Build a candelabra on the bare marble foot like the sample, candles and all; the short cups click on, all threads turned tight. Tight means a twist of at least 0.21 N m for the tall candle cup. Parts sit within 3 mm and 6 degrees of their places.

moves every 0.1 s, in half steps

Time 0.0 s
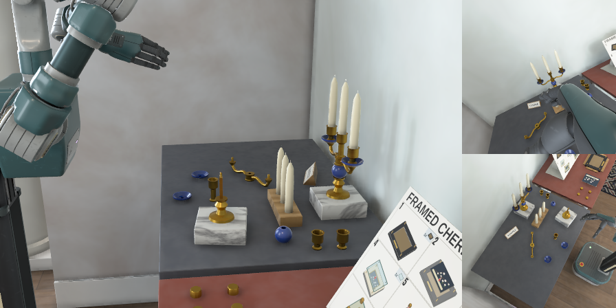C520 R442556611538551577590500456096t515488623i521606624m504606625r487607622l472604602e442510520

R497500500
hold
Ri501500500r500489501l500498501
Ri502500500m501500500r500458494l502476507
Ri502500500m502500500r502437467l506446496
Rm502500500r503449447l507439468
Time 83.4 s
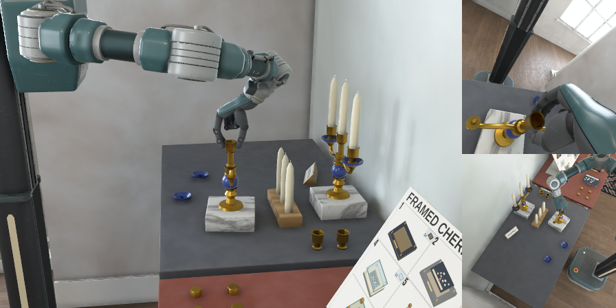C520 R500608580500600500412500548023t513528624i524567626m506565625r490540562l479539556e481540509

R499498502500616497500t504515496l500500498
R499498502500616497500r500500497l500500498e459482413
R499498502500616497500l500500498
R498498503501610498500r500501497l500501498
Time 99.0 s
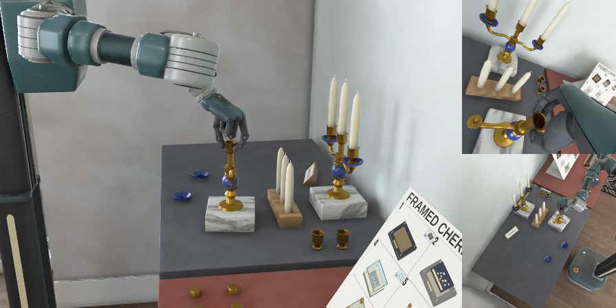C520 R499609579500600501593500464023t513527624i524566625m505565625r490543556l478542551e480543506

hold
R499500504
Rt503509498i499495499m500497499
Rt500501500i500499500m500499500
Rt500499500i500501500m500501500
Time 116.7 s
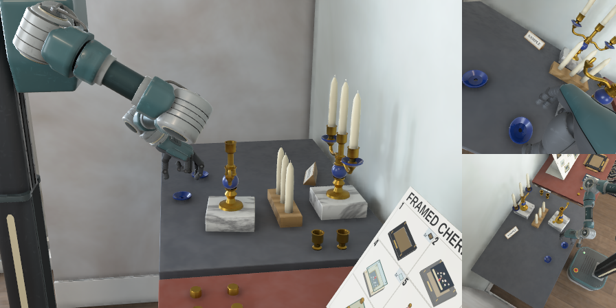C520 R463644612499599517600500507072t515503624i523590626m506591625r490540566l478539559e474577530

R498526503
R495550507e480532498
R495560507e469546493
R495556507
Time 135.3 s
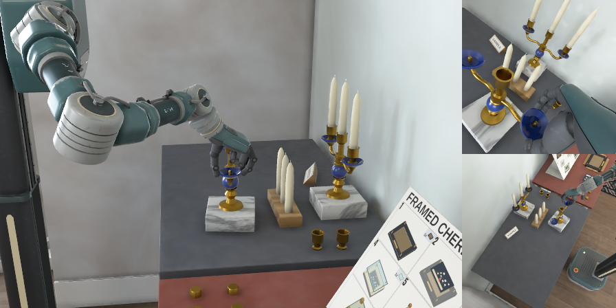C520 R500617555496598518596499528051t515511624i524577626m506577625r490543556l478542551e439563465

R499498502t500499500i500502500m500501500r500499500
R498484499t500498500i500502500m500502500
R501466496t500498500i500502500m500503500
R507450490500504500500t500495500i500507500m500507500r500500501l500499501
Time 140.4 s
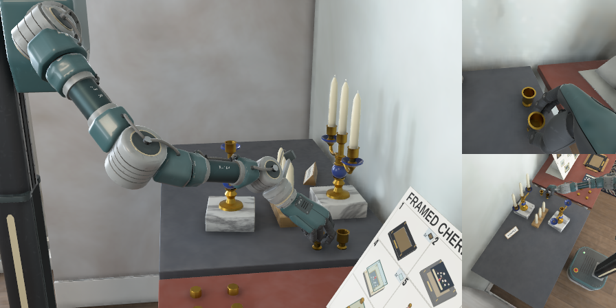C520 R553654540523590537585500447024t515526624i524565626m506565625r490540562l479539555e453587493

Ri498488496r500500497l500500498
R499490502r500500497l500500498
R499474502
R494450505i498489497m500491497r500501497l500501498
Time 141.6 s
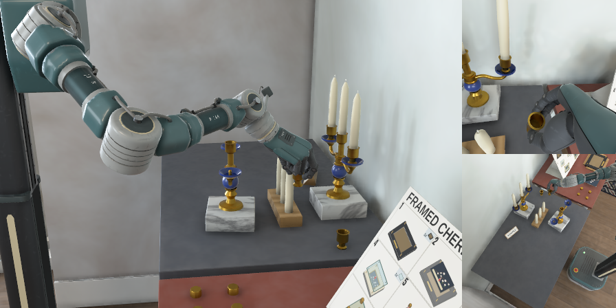C520 R540615554517591539593499463024t515526624i524564626m506565625r490543556l478542551e453574482

R447424558500480500500
R444434563500480500500
R439446567498480499500
R433456571498480499500
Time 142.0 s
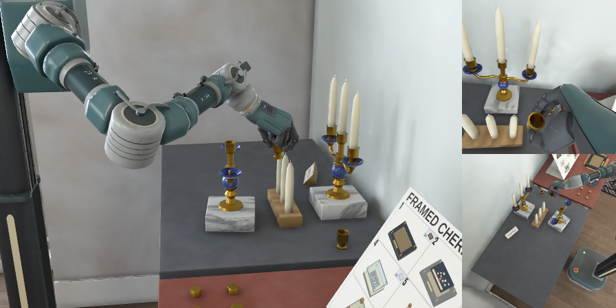C520 R530604565513591540597498474023t515526624i524564626m506565625r490543556l478542551e455571481

R430464576497480500500
R429470577499482502500e522502525
R429470577500482500500e524502529
R430468576498484499500e526504536
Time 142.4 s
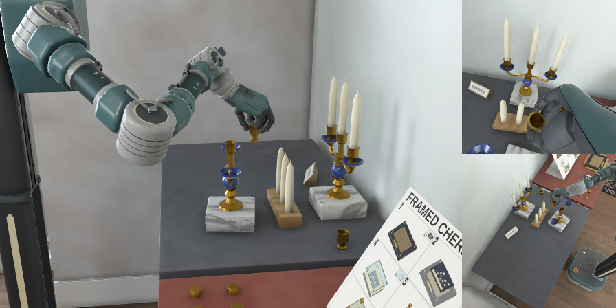C520 R514596582507591540599497489023t515526624i524564626m506565625r490543556l478542551e459572487

R429466577498486499500e531506546
R435476572500488500500e528508547
R450494560500492500500
R467512543500494500500
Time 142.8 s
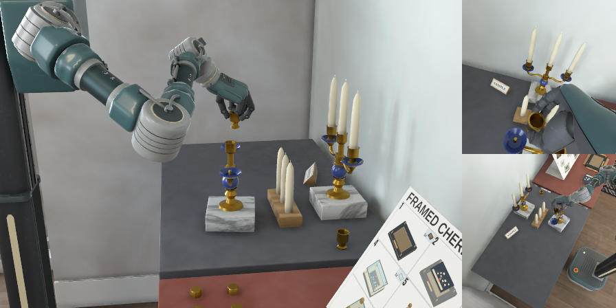C520 R502593596504592540600497496023t515526624i524564626m506565625r490543556l478542551e465574496

R482520526
R492518511
R495510504
hold
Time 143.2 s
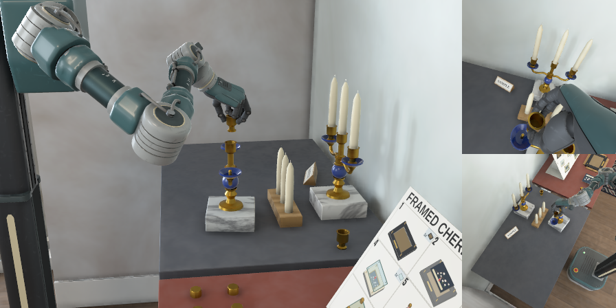C520 R500596598504591540600497497023t515526624i524564626m506565625r490543556l478542551e465576499

hold
hold
R496516512498500499500
R495532521
R494544523497500498500
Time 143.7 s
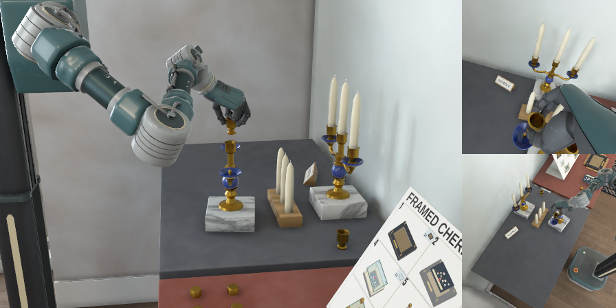C520 R500599599504592540600497497023t515526624i524564626m506565625r490543556l478542551e465578501

R495542518
R496532509
R498522503
R497514500e498498496
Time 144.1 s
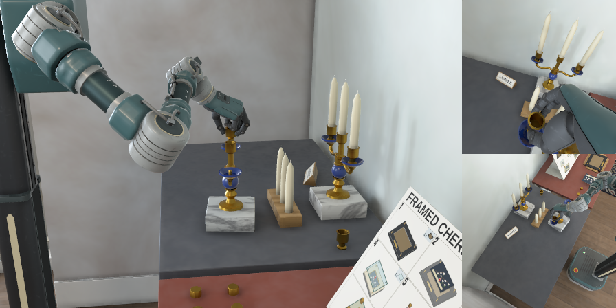C520 R500607601505592539600496497023t515526624i524564626m506565625r490543556l478542551e463582502

R497514500
R499512502t502519495i498488496
R498514503
R498510503
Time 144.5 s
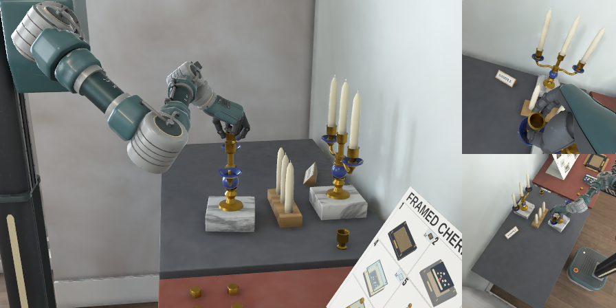C520 R500609601505592539600496497024t515526624i524564626m506564625r490543556l478542551e462582502

R496506502
hold
hold
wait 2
Rt501515496i499491497m501494498
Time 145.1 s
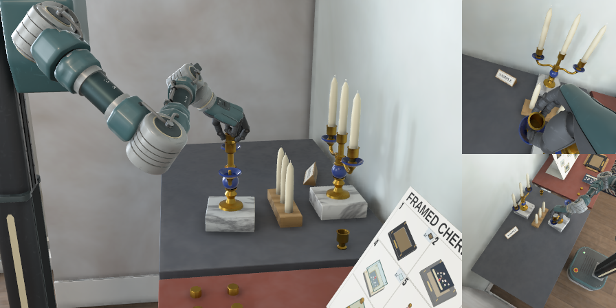C520 R500610601505592539600496497024t515525624i524564626m506564625r490543556l478542551e462583502

Rt500505499i499497499m500498499
R499490502t500499500i500501500m500501500
R499480502497500500500t500499500i500501500m499501500
R499476504484500501500t500499500i500502500m500502500
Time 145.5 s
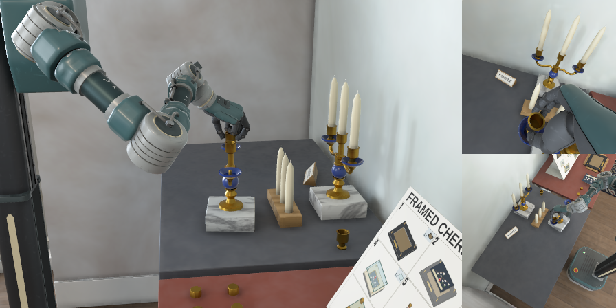C520 R500609601505592538600496497027t515523624i524566626m506566625r490543556l478542551e463582502

R497480508471500504500t500498500i500502500m500502500
R496482509463500504500t500495500i500507500m500506500r500499501l500499501
R497484508462500505500t500497500r500499502l501497503e541466556
R498484506462500505500t500499500m500504500r500498506l501498505
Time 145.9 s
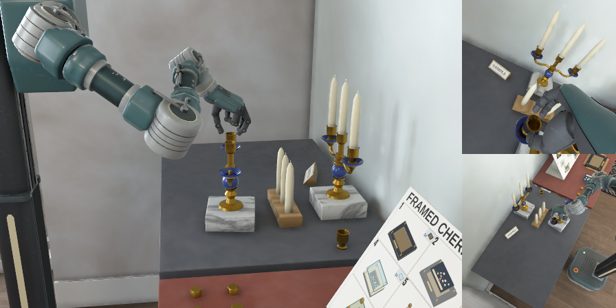C520 R500605602502599517600498498036t515520624i524571626m506571625r490542557l478541552e471577513

R498484506465498505500r500499504l500499503
R497490505477498501500m501501500r500498504l500501504
Rr500498503l501499504
Rr500499503l501499504
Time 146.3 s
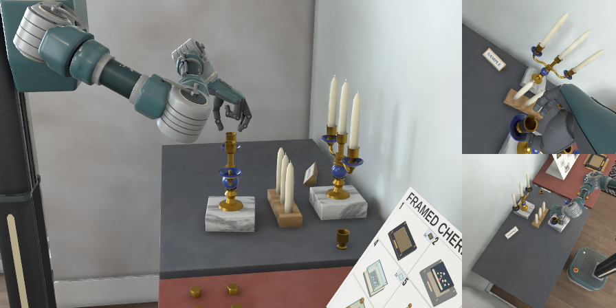C520 R500603602500600500600500499037t515520624i524573626m506573626r490539562l478540557e475573520

hold
Rr500501502
hold
Rt500506500i500493500m500494500r500501502
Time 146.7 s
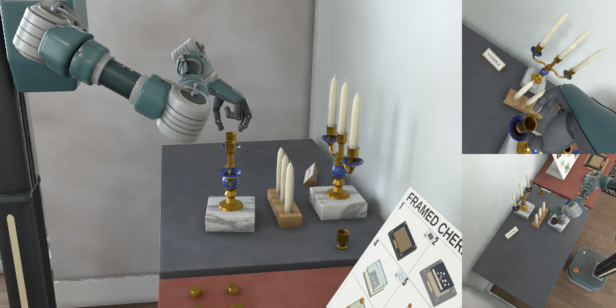C520 R500603602500600500600500499037t515521624i524573626m507573626r490540565l479539559e475573520

R496498502500502500500t500511500i500488500m500488500
Rt500512500i500487500m500487500
R499498502500500500500t500511500i500493500m500494500
R499500502t500503500i500495500m500495500
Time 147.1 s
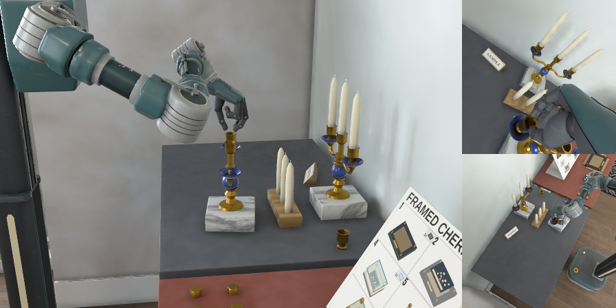C520 R500603602500600500600500498011t515534624i524560626m507561626r490540566l479539559e475573520

Rt500503500
Rt500503499i499496499m500496499r500500499
Rt501514495i498492497m499493496r500500497l500501498
R496502502t500502499i500499499m500498499r500499500l501500500
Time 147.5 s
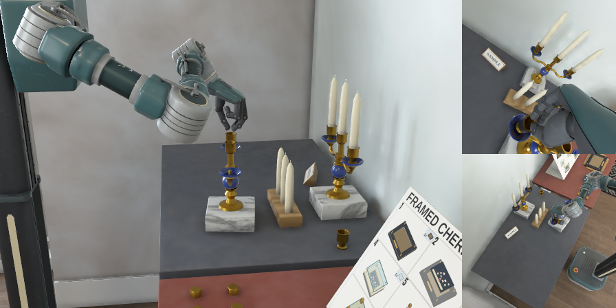C520 R500603602500600500600500499000t516541622i523553624m506554623r490540565l478539558e475573520

R499508502t500498501i501502501m500501501r500500501l500500501
R499514502
R499516502m500502501
R497516500
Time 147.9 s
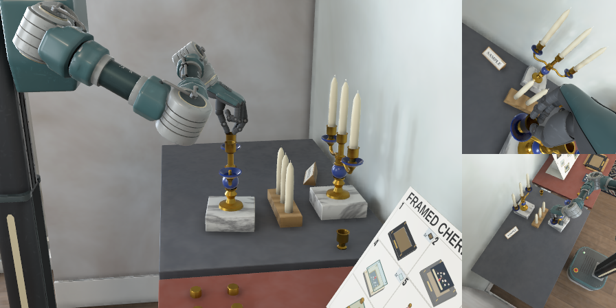C520 R500606602501600500600499498005t515536624i524556626m506557625r490540566l478539560e474574520

R497518500
R498524499i500501500
R498530499
R498530496
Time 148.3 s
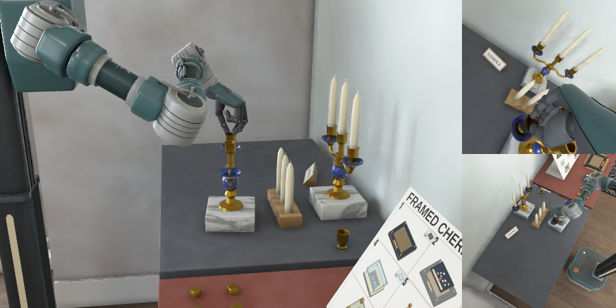C520 R500606602501600501600499499005t515536624i524557625m506557625r490540566l478539560e474574519

R500532497t500500501
R498528499i499501500
R498518499496500502500
R498514499
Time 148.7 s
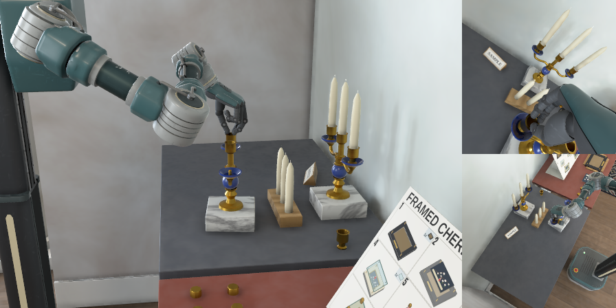C520 R500606602500600501600500499005t515538624i523558625m506557625r490540566l478539560e474574519

Rt500498501
Ri501500500
R497514500
Rt500498500
R499508502t500492500i500505500m500505500
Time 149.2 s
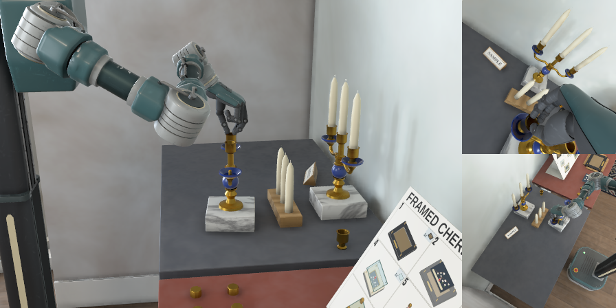C520 R500606602500600501600500499005t515537624i524558625m506557625r490540566l478539560e474574520

R499496504t501485500i500510500m500511500
R498488506t501478500i500516500m500515500
R497484505i500513500m500511500e508488503
R495488504t500495500i500506500
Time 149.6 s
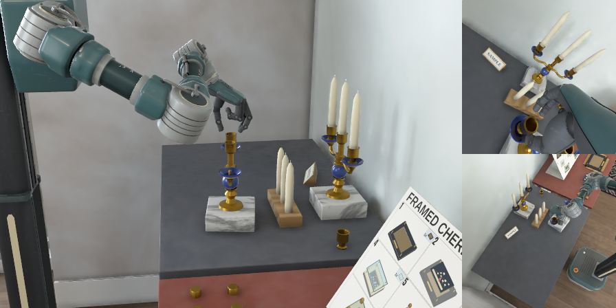C520 R500604602500600500600500499041t516517624i524573625m506572625r490540566l478539560e475573521

Rt499502500
R496504502t499504500
R497512500
R497522500
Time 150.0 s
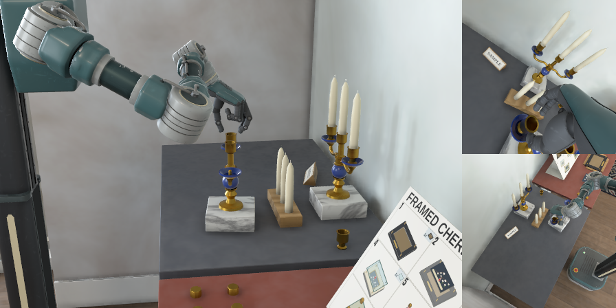C520 R500605602500600500600500499038t515520624i524573625m506573625r490540566l478539560e475573521

R499526502
R498526503
R497522500
R497514500
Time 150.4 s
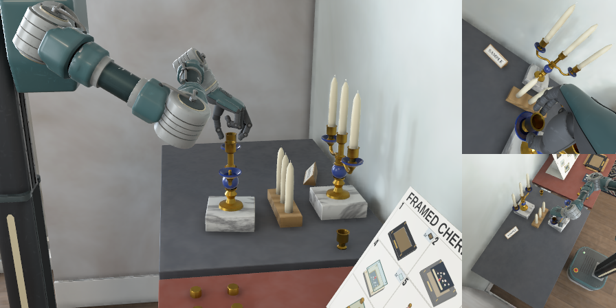C520 R500610602500600500600500499037t515520624i524573625m506573625r490540566l478539560e473576520

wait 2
R498500503
hold
Rt500504500i500495500m500495500
hold
R498498503t500504500i500495500m500495500
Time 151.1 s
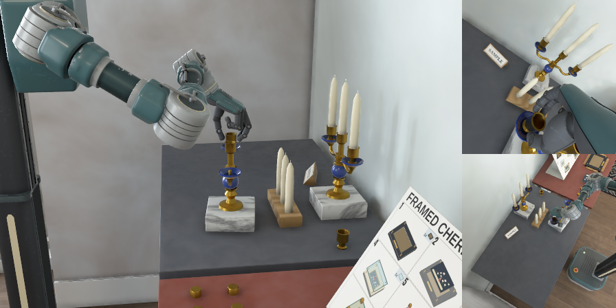C520 R500611602500600500600500499033t515522624i524571625m506571625r490540566l478539560e473576520

Rt500504500i500495500m500495500
Rt500504500i500495500m500495500
Rt500499500i500495500m500499500
Rt500503499i500499499m500499499
Rt501508498i499498499m500497498r500500498l501500498
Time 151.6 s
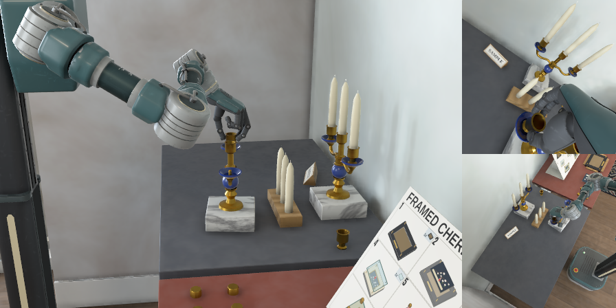C520 R500610602500600500600500499027t515524625i524565626m506566626r490540566l478539560e473576520

Rt501511498i499497499m500495498r500500497
Rt501508499m500496499l501500497
Rr500500497l501500497
R499498502r500500497
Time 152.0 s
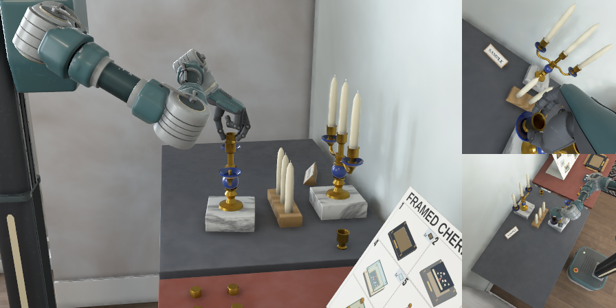C520 R500610602500600500600500499025t515526624i524566625m506566625r490540563l479539557e473576520

R499494502t501508498i499496499r500500497l500500498
R499492502r500500497l500500498
R498492503m500495498l500500498
Rt501510498i500495499r500501497l500501498
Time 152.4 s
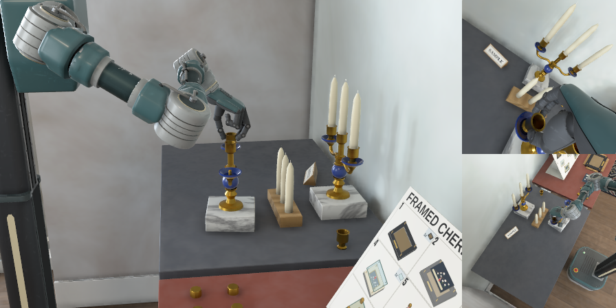C520 R500610602500600500600500499025t515526624i523566625m506566625r490540560l479539554e473576520

Rt501511497l500501498
Rr500501498
Rt501512497i499494498m500493498r500501498l500501499
Rt500506499i499497499m500497499r500500499
Rt500499500i499500500m499500500r500500501l500500501
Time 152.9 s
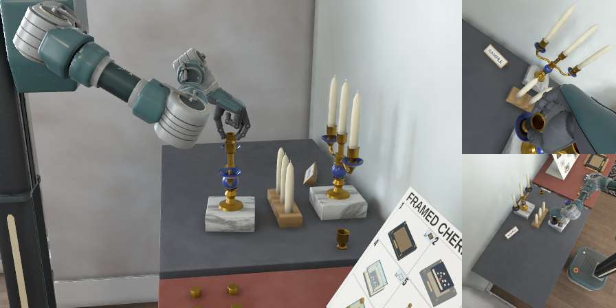C520 R500610602500600500600500499024t515526624i524565625m507566626r490541557l478541552e473576520

Rt500499500i500501500m500501500
Rt500499500i500502500m500502500
R497490500t500498500i500503500m501503500
R497472500t500497500i500503500m500503500
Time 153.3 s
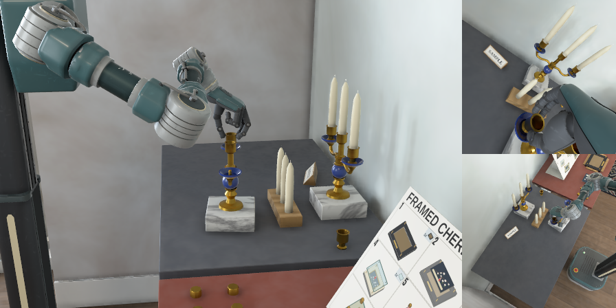C520 R500609603500600500600500499028t515524624i524567625m506568626r490541558l478541553e474575520

R500454500t500492500i500509500m500508500r500500502l501499502
R503440495502502501500t500494500i500509500m500508500r500498503l501498503e514470500
R515448481503506500500r500499506l501498503
R533472460504508501500l500499503
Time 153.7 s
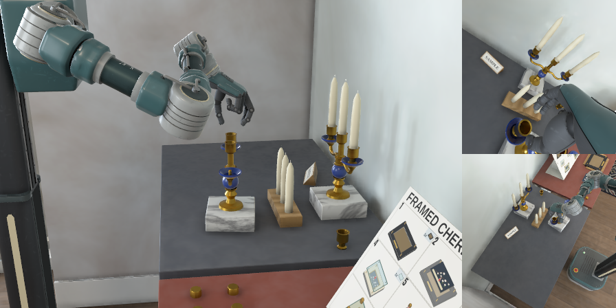C520 R502598601500600501600500497044t515517624i524576626m507577626r491540562l479539556e476570520

R551500438507512500500
R565512421511514498500r500500502l500500502
R570520414514518498500
R571522413514520498500l500500501e468500424
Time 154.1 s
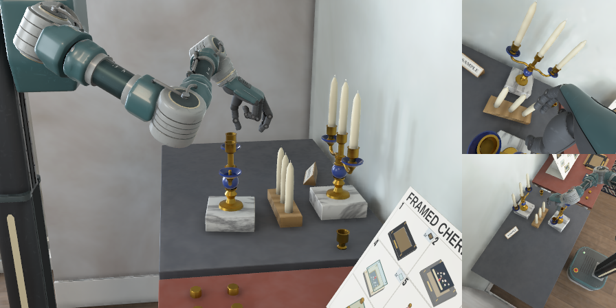C520 R514600586501600509599500487045t515517624i524577626m507577626r491540565l479538558e471571505

R568524416515522496500l500501501e468498431
R568526416515524496500
R568530416516524494500
R568534416517524493500
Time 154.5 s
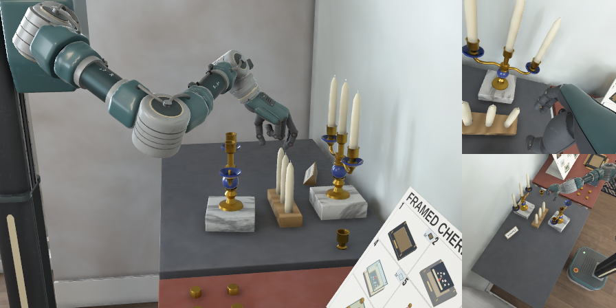C520 R530605569506598519596500471045t515517624i524577626m507577626r491540565l479539559e464571493

R566540417517526493500
R563544420517526493500
R561550423516524491500e476508478
R562554426513522492500
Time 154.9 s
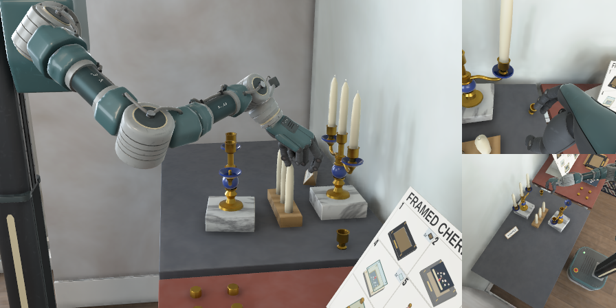C520 R542613554513595529590501456045t515517624i524577626m507577626r491540565l479539559e458573486

R559562429511522491500
R556570437511520491500
R553576449510516492500
R549576461507514493500
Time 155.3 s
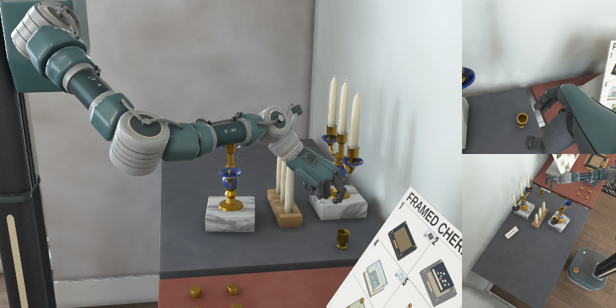C520 R557628538524591535582501443045t515517624i524577626m507577626r491540565l479539559e456578488

R538570480505510493500
R526556498
R511534508e513508524
R501514508
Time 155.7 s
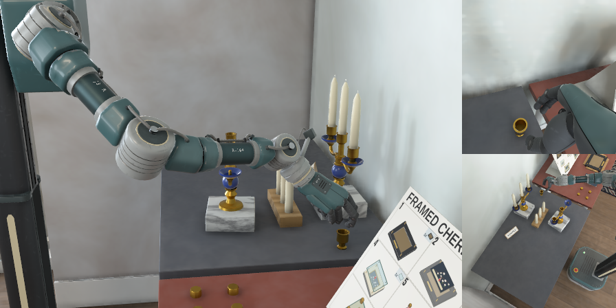C520 R564640536527589536579500439045t515517624i524577626m507577626r491540565l479539559e458582494

hold
hold
R506520509
R513542519
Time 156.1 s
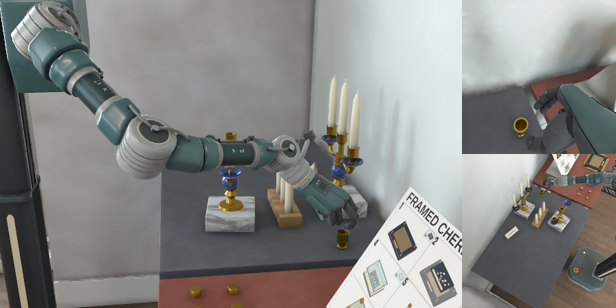C520 R564642536528589536579500439045t515517624i524577626m507577626r491540565l479539559e458582495

R517552524
R514546522
R510538517
R505530513
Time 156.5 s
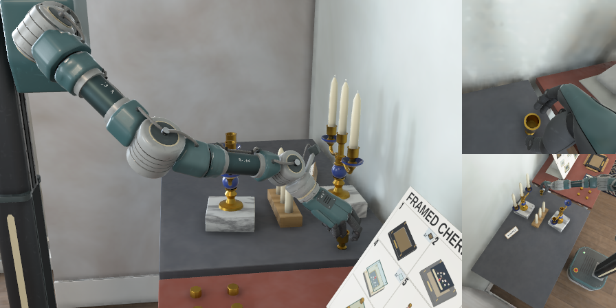C520 R568652540527589536579500439045t515517624i524577626m507577626r491540565l479539559e461586505

R504516508
hold
hold
hold
hold
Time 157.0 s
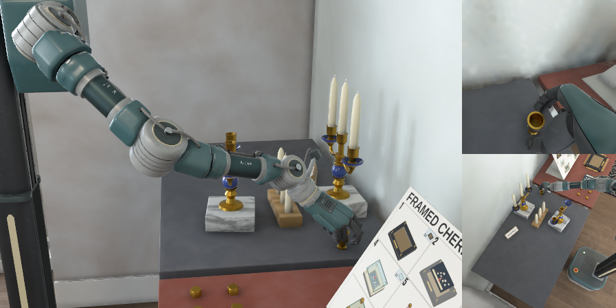C520 R569654541528589536579500439045t515517624i524577626m507577626r491540565l479539559e462586507

Rt500503500i500497500m500496500
R497500500500502500500t500505500i500495500m500494500
Ri500495500m500494500
R496498502500500500500t500505500i500495500m500494500
Rt500504500i500495500m500494500
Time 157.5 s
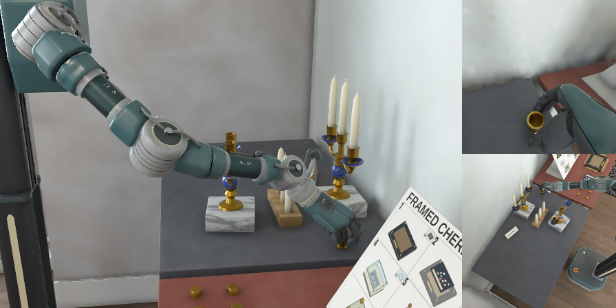C520 R569655541528589536579500439034t515521624i524572626m507570626r491540565l479539559e462586507

Rt500504500i500495500m500494500
Rt500504500i500494500m500494500
Rt500505500i500494500m500496499
Rt500501500i500499500m500498499
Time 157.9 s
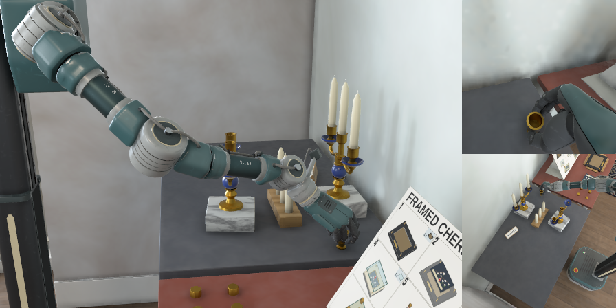C520 R568654541528589536579500439027t515524625i524566626m507565626r491540565l479539559e462586507

Rt501509498i499497499m499495498
Rt501517496i499493498m499492497r500500498l500500497
Rt502522494i498490497m499490496r500500497l501500497
Rm500490496
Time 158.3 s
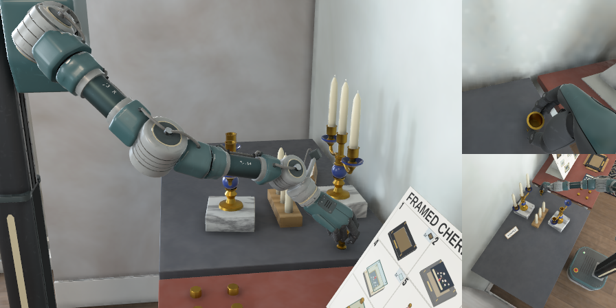C520 R568654541528589536579500439024t515526625i524566626m506564626r491540564l479539557e462586507

Rt502521494i498489497m500488496r500500497l501501498
R499496502r500500497l501501498
R499482502t501521494m500489496l500500498
R496464502i499489497r500500497l500500498
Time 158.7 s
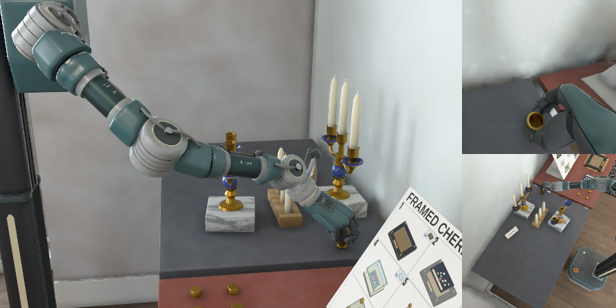C520 R569654541528589536579500439023t515526625i523565626m506564626r491540560l479540554e462586507

R483440503500498500500
R466426503500492500500r499501498l500501498e486476439
R445420505500486500500
R429422507500480500500
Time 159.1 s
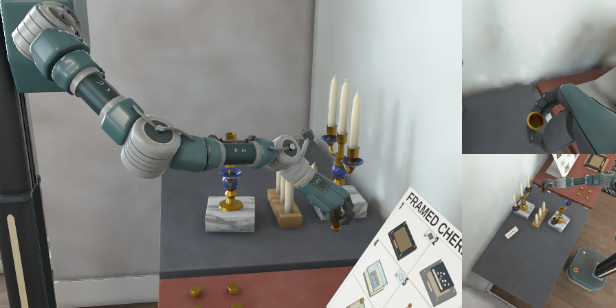C520 R563640541526589537582500443023t515526625i524565626m507564626r490540558l479541552e458582495

R420426510500476500500r500501499l500501499
R417428510500472500500
R415430509499470502500
R415430509499468502500r500501499e463448430
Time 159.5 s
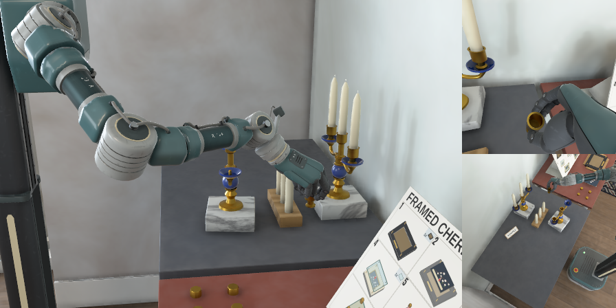C520 R546625543520589540591499459023t515526625i524565626m507564626r490541557l478542552e450576480

R415430509500468500500e463444435
R414430511500466500500e461444441
R414430511500466500500r500501499e460442445
R414430511500468500500
